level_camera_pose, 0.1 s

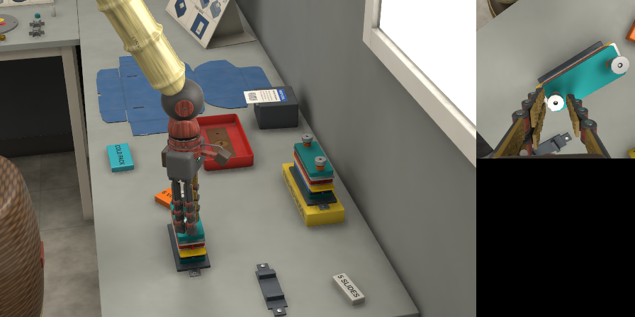R -111 946 1349, 1 100 0, 31 0 95, 34. Base. Camera 1059, -1 51 86, 100 1 0
R472737587501600500531500595034 B500500500

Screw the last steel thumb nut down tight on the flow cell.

R472737587501600500510500599020
